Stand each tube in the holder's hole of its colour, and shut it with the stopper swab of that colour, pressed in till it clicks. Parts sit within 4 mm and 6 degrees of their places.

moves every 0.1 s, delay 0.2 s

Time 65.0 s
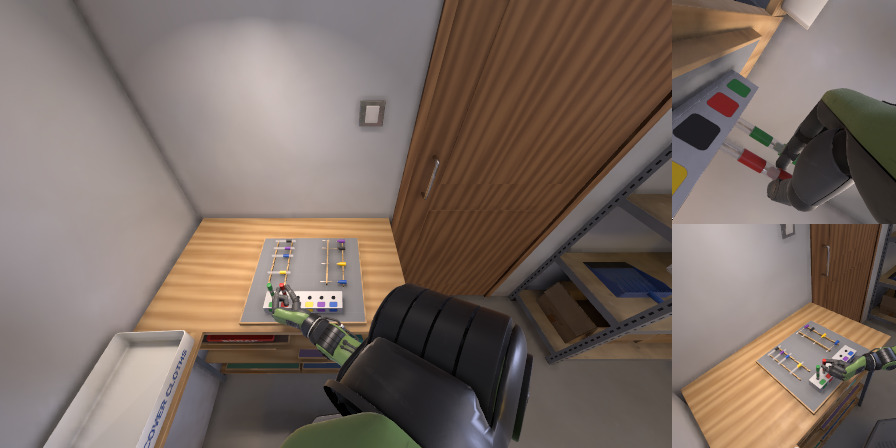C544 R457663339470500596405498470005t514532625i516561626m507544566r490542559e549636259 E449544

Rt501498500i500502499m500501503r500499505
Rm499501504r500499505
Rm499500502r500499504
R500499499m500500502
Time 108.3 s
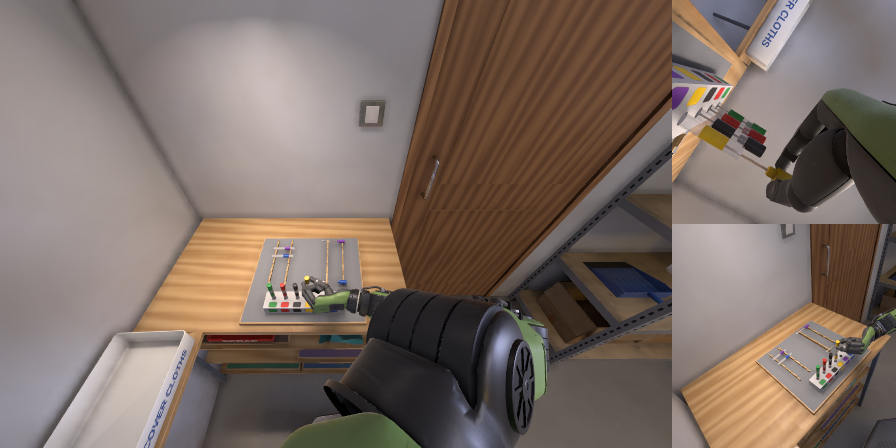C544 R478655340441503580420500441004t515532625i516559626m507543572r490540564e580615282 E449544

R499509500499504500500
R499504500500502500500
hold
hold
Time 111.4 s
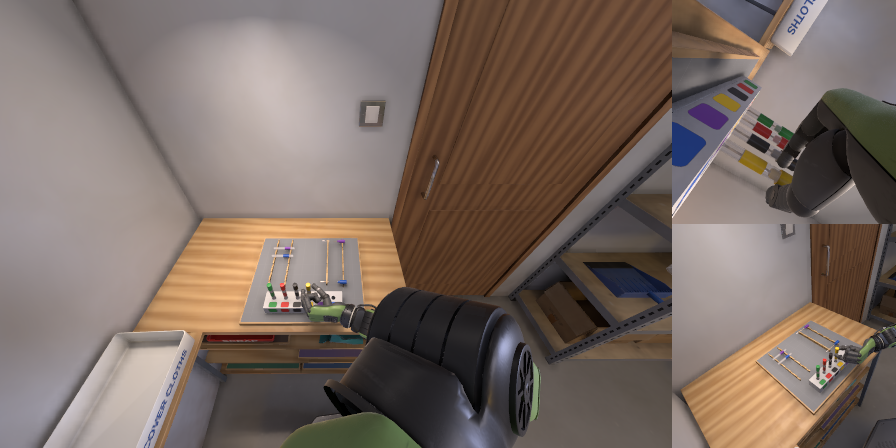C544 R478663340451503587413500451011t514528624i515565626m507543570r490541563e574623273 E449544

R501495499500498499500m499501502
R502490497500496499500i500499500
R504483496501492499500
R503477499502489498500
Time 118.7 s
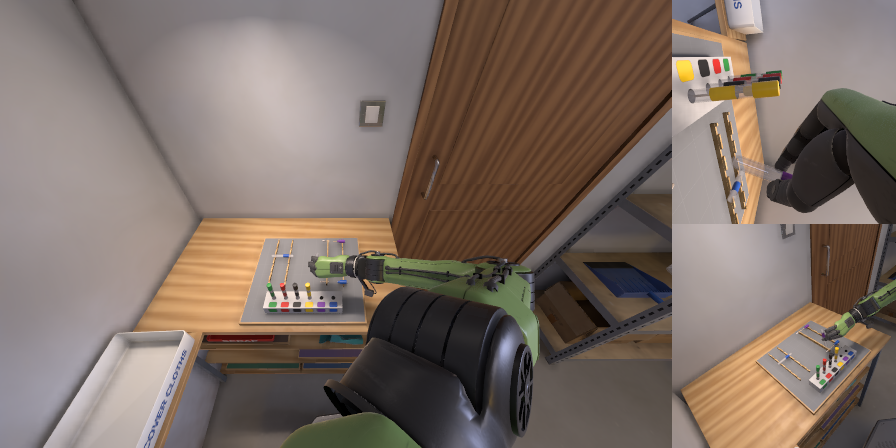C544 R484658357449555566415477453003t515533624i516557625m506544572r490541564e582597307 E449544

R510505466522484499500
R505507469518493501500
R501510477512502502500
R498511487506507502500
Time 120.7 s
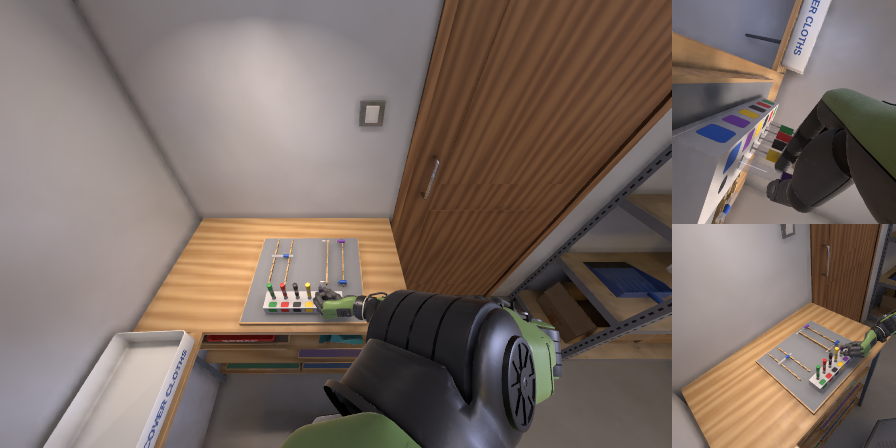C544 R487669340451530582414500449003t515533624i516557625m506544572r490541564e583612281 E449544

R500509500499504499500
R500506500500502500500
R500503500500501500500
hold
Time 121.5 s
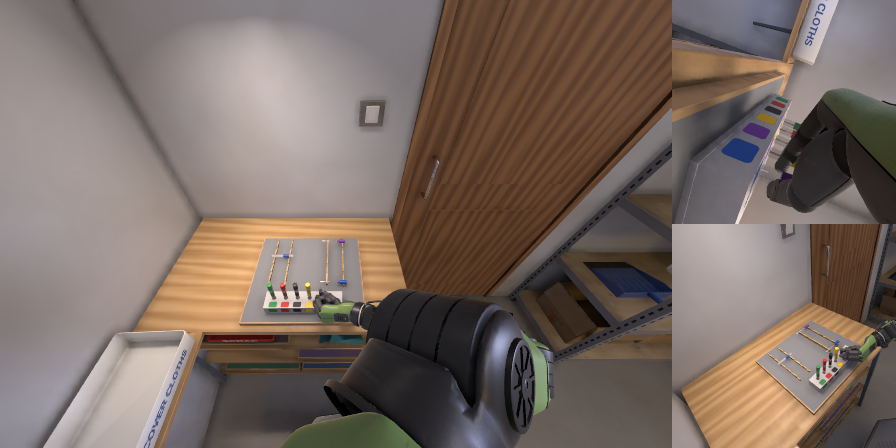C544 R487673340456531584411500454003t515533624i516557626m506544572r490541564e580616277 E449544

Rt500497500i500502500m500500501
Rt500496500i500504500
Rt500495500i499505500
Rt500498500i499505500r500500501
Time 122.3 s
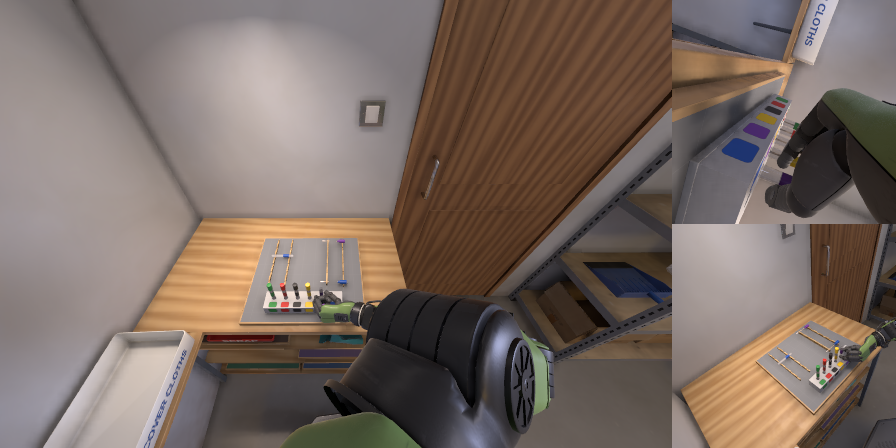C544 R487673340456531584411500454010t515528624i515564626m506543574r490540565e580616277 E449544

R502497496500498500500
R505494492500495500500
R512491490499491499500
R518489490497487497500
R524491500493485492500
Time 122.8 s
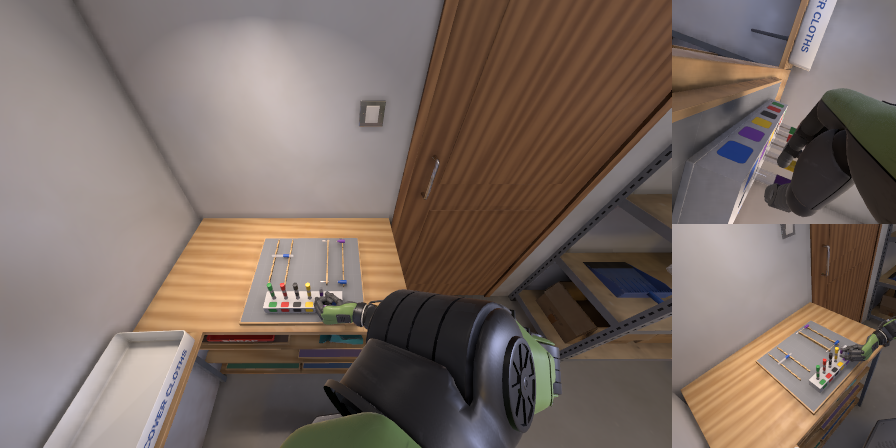C544 R489671337451532581414500448010t515528624i515564626m506543574r490541566e584612280 E449544

R525494515488486488500
R521500535483497488500
R516504550480512489500
R513506555480524492500
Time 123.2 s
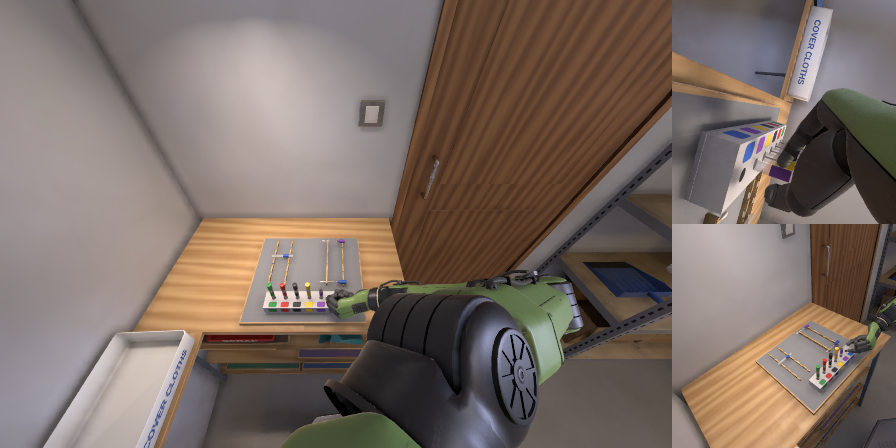C544 R498669339443548567425502434010t515528624i515564626m506543574r490541566e589596296 E449544

R513506552481530495500
R512505549482534499500
R511504547484537502500
R510503547486539505500
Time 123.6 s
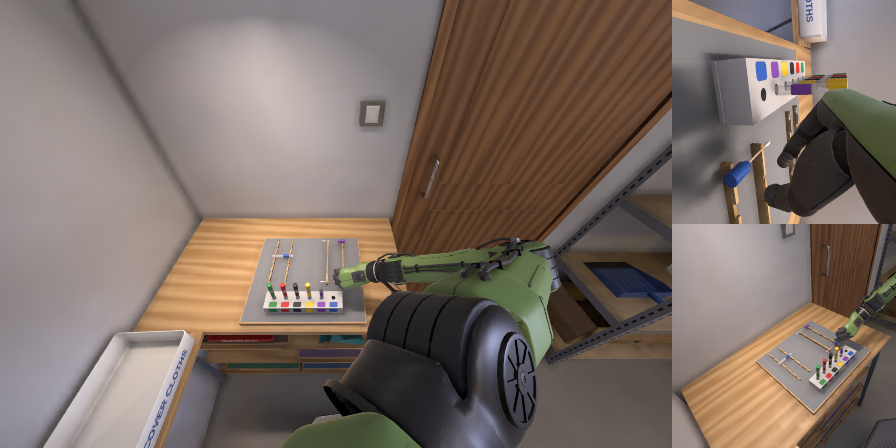C544 R506672364475573564405494470010t515528624i515564626m506543574r490541566e585589310 E449544

R509502545489539507500
R506501542490539510500
R504500541491540513500
R502500539491540515500
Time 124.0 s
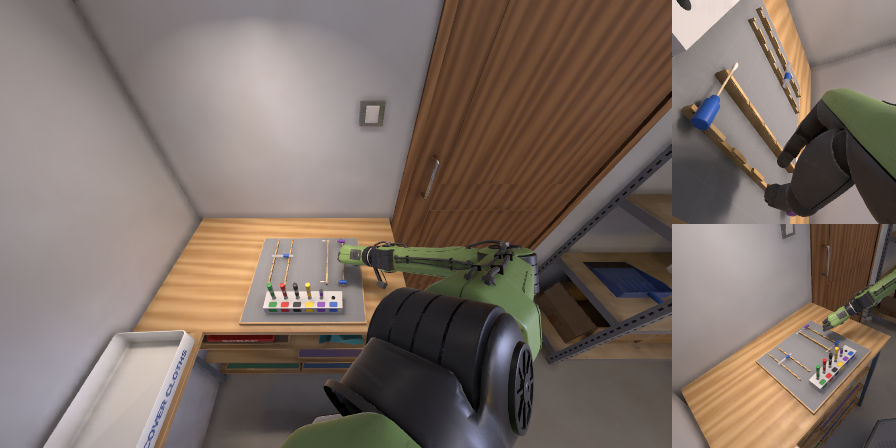C544 R511673380499582557403486519010t515528624i515564626m506543574r490541566e582594311 E449544

R500501537491540517500
R498502534492539519500
R497502531492537519500
R497501527493532518500
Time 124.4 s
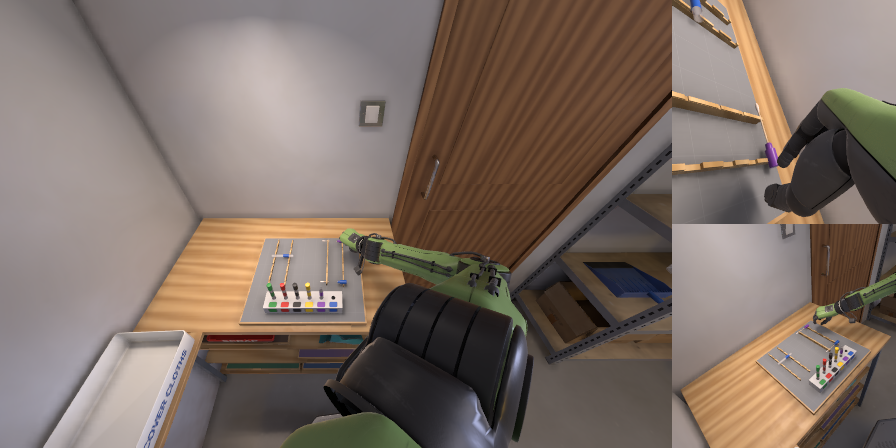C544 R513673396508590543434473570010t515528624i515564626m506543574r490541566e574604311 E449544

R497500523494528516500
R497500519495523513500
R498500515496519511500
R499500510497514508500
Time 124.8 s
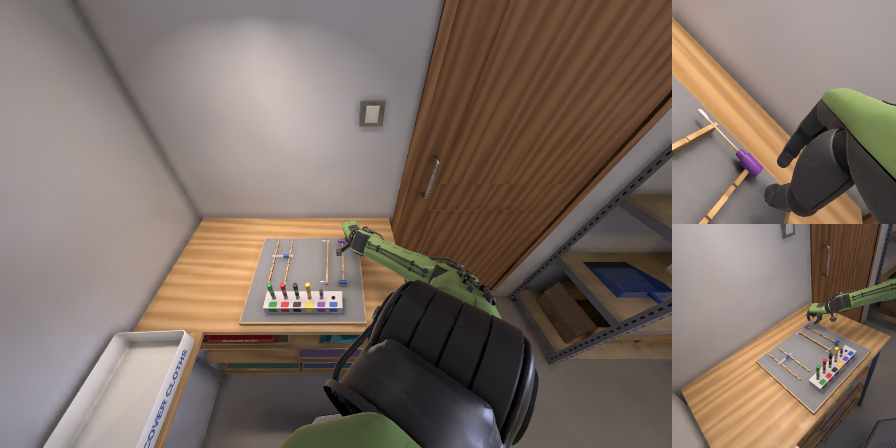C544 R512674406501595531479470593010t515528624i515564626m506543574r490541566e562613312 E449544

R499500506498509505500
R500499503499504502500
hold
R500499500500500500500
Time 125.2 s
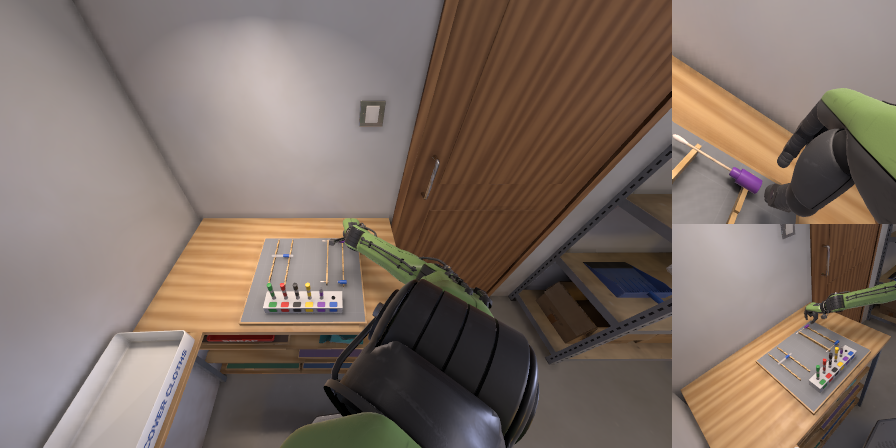C544 R511674409497596528500472596010t515528624i515564626m506543574r490541566e555615315 E449544

hold
R499500500
R496500500
R491501500499500500500
R486504500498501500500
R483507500497502500500
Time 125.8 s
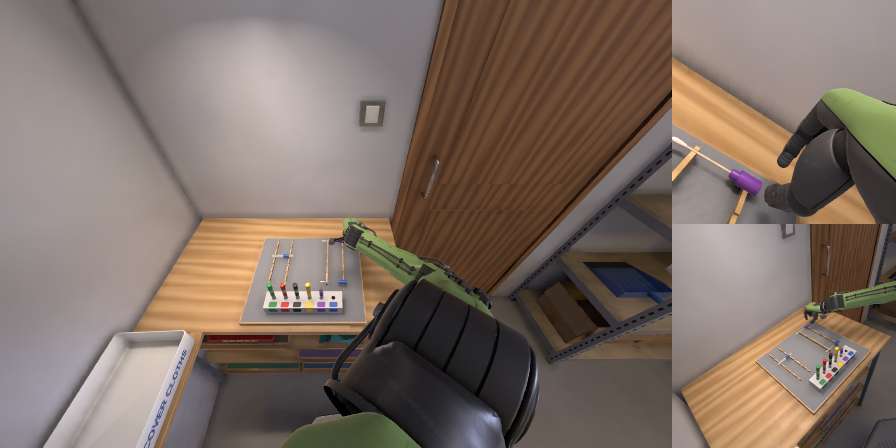C544 R510674409497596528500472596010t515528624i515564626m506543574r490541566e555615315 E449544

R486511500497502500500
R492514500497501501500
R498512500
R500508500499500500500
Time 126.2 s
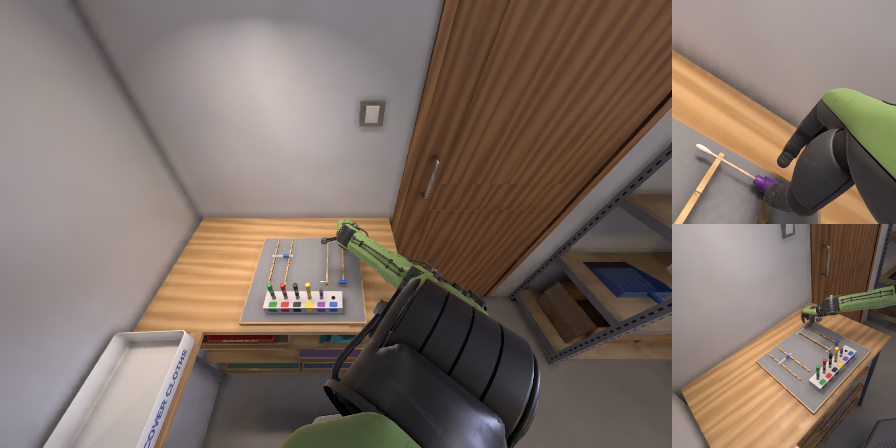C544 R504677409497597524502476597010t515528624i515564626m506543574r490541566e548619315 E449544

R501504500
hold
hold
Rt499505500i500495500
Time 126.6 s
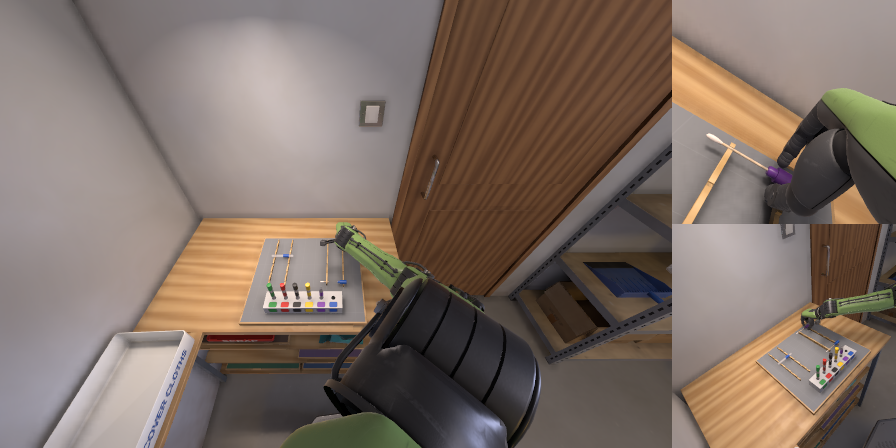C544 R504681409497598522502478598010t515528624i515564626m506543574r490541566e545620315 E449544

Ri500494500
Rt500505500i501494500
Rt500505500i501494500
Rt500503499i500497499
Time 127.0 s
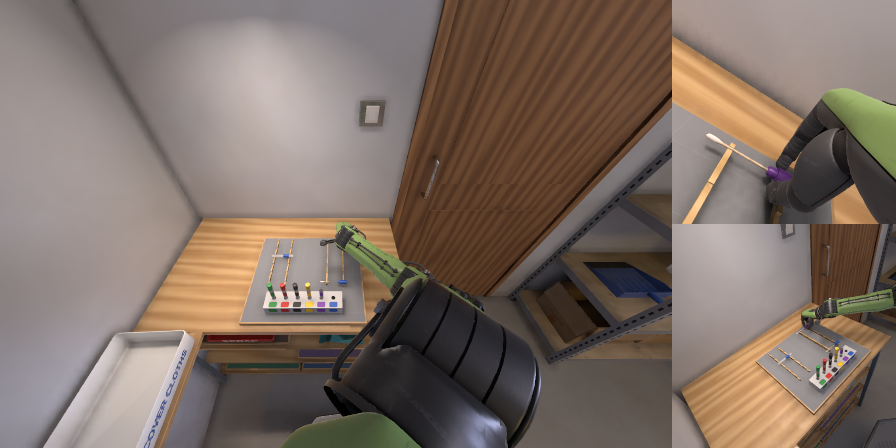C544 R504681409497598522502478598004t515532625i516560626m506543574r490541566e545620315 E449544

Rt500502499m500500499r500500499
Rm500500498r500500498
R500495499
R499489498502499500500
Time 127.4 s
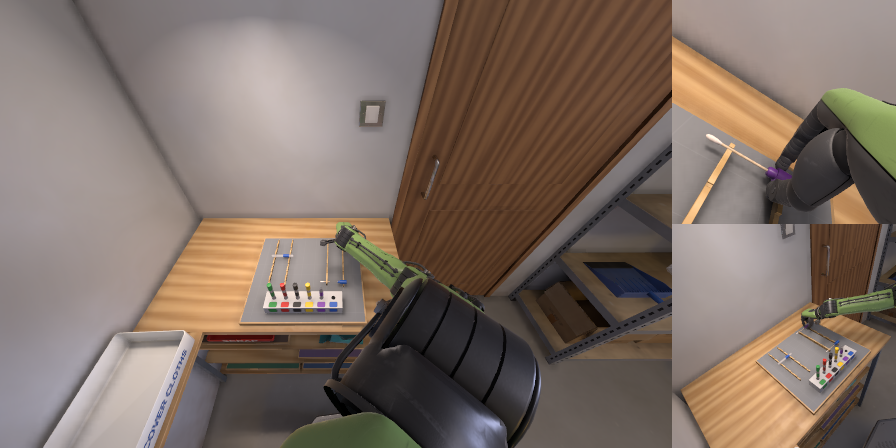C544 R504681409497598522502478598004t515532625i516559626m506543573r490541565e545620315 E449544

R498485496504494498500
R496484494506488496500
R494485490508481494500
R492488485510475493500
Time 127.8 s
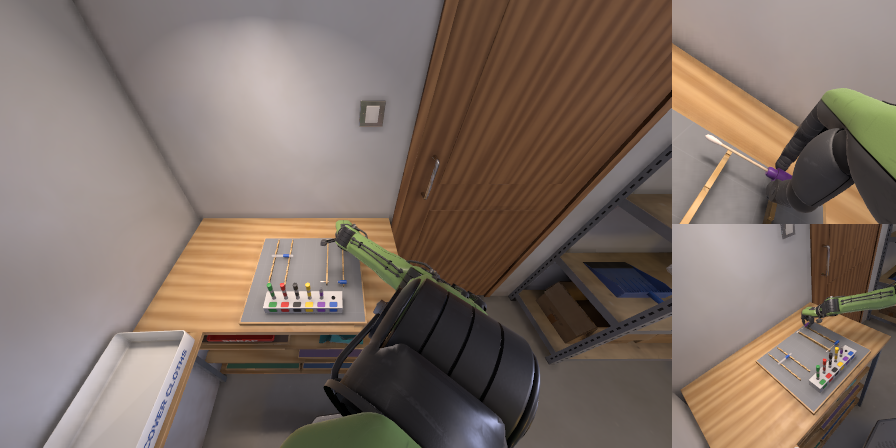C544 R503676408497596526493473596004t515532625i516559626m506543572r490541564e550618314 E449544

R491488480512469491500
R490487477514465490500
R490487474515463489500
R491487472516463489500
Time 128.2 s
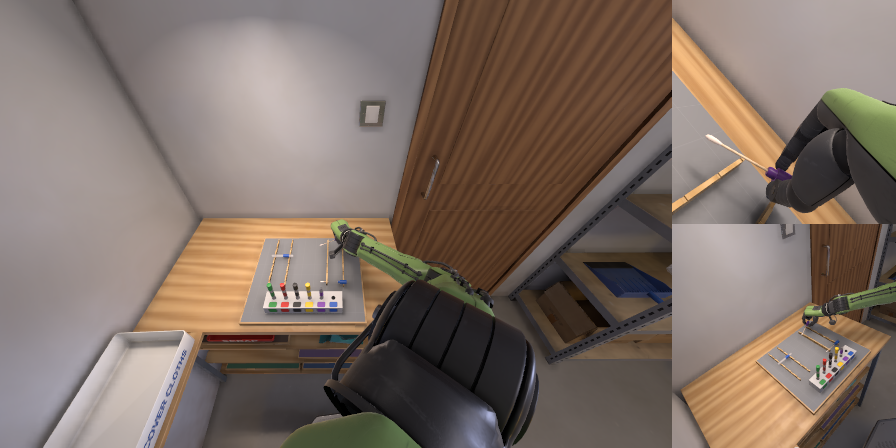C544 R499670401495591541451462579004t515532625i516559626m506543572r490541564e562614311 E449544

R491486471517463489500
R492486470517463490500
R493486470518464491500
R493486469519464493500
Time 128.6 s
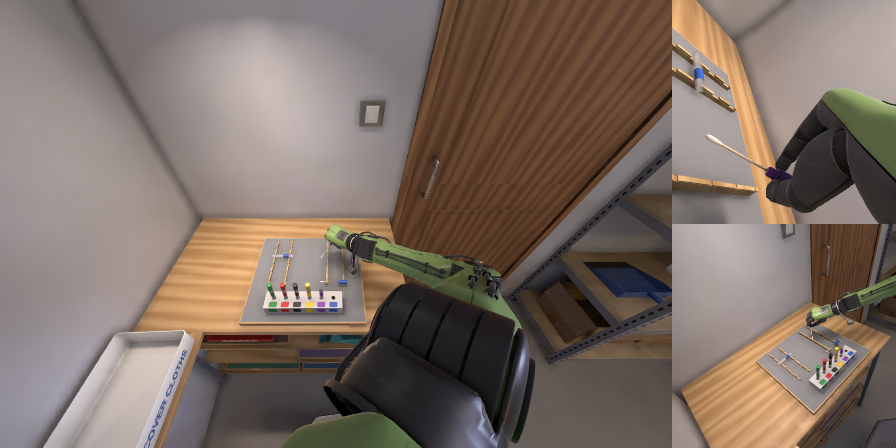C544 R495664390483581557414459532004t515532625i516559626m506543572r490541564e573605311 E449544

R494485469520465494500
R495484468521466496500
R496484467521467498500
R497483466522467500500
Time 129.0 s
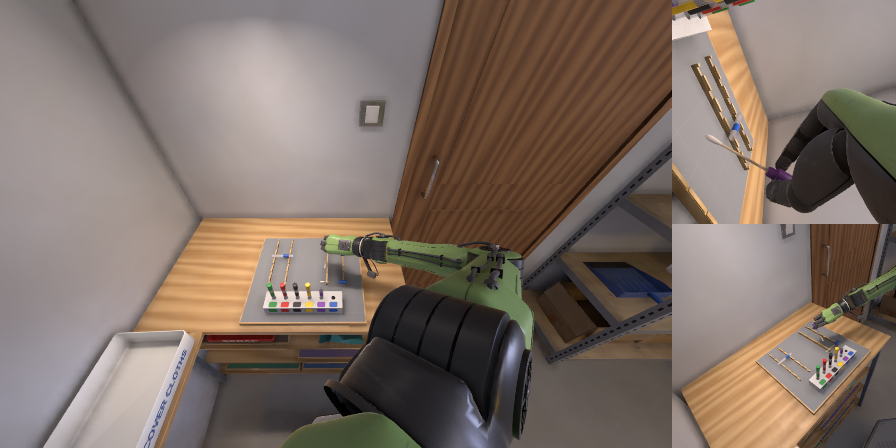C544 R491658379462567563408466481004t515532625i516559626m506543572r490541564e578597313 E449544

R498481465523468503500
R498480464523469505500
R499480463522471508500
R501479462521474511500
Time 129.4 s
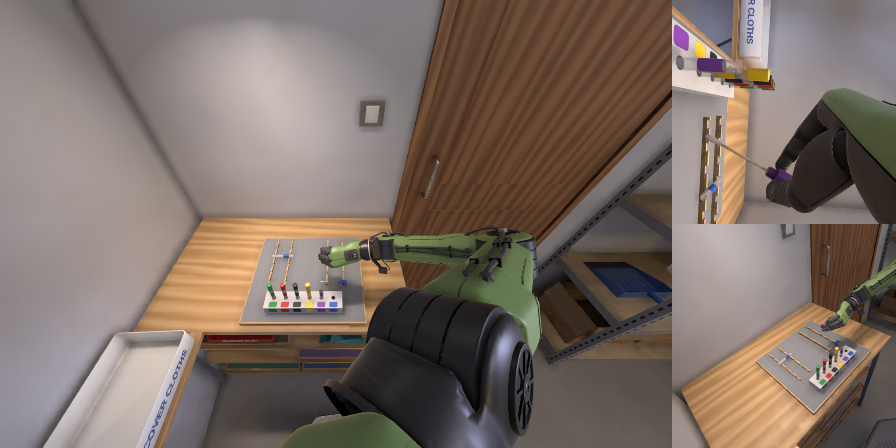C544 R489649362429543555433481428004t515532625i516559626m506543572r490541564e581586316 E449544

R502481464519479513500
R502484467517484514500
R501492473513492513500
R500500479509499510500
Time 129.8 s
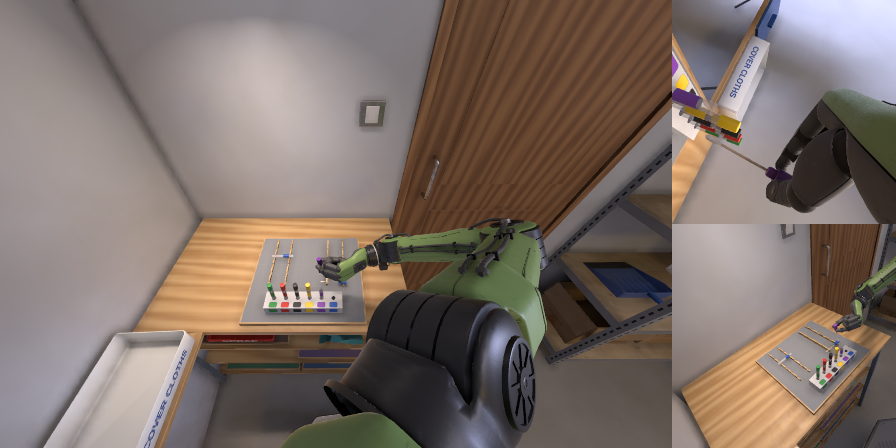C544 R488640346409515538461496408004t515532625i516559626m506543572r490541564e583583316 E449544

R500506488504503505500
R500508495501505502500
R499506499
hold
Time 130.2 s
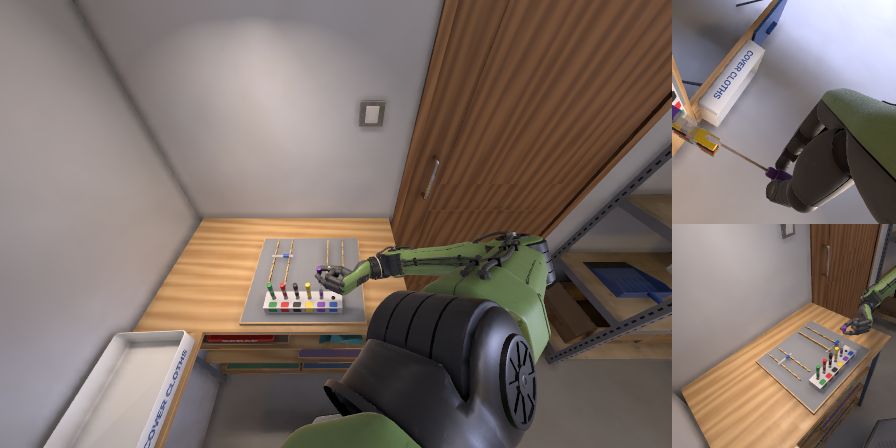C544 R488641341408504540460500408004t515532625i516559626m506543572r490541564e584587312 E449544

hold
hold
R501502500500502500500
R501504499499503500500
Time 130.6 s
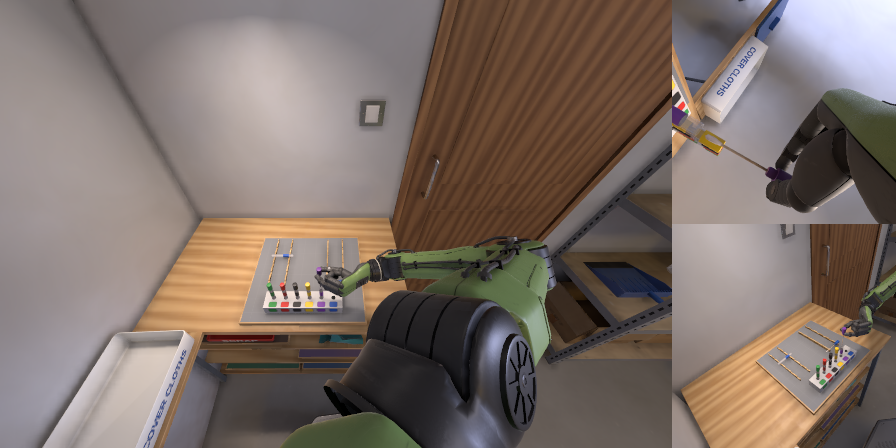C544 R488641340409503542458500409004t515532625i516559626m506543572r490541564e585589310 E449544

R500506499499504500500
R499508499500506500500
R499512498500509500500
R499517497500512500500
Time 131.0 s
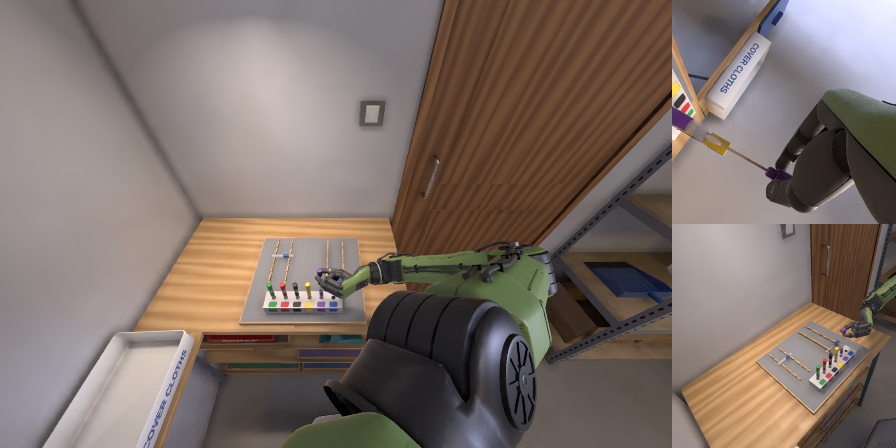C544 R488643341411504546454499411004t515532625i516559626m506543572r490541564e585591308 E449544

R498521497500515500500
R498524497500516500500
R498522498500514500500
R498519499500512499500
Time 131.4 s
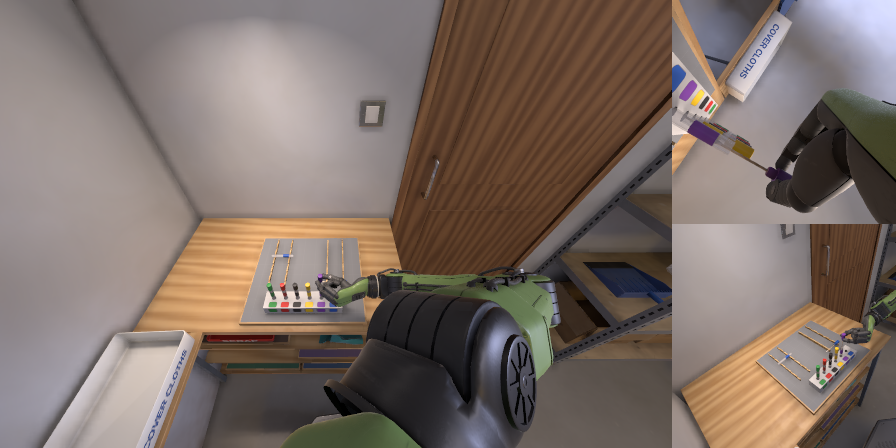C544 R488651340421503561439499421004t515532625i516559626m506543572r490541564e586599299 E449544

R498514499500508499500
R499509499500505500500
hold
R499502500499501500500
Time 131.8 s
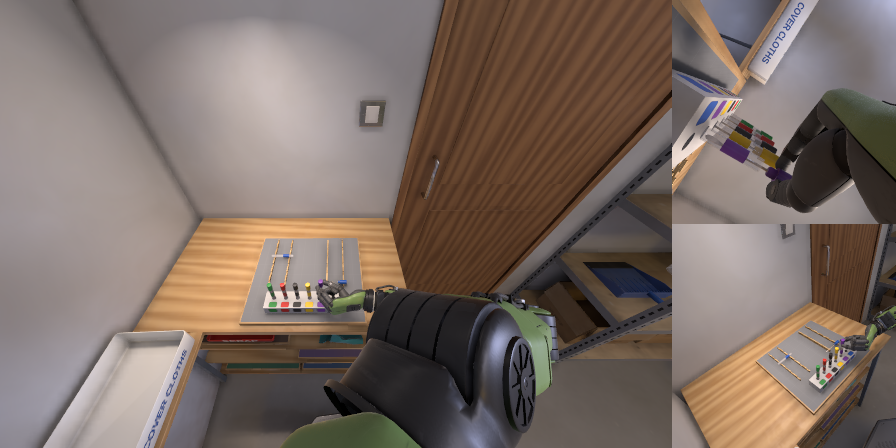C544 R488658340432503573427499432004t515532625i516559626m506543572r490541564e584608288 E449544

hold
hold
R500500499
R500501498
R499503498500502500500
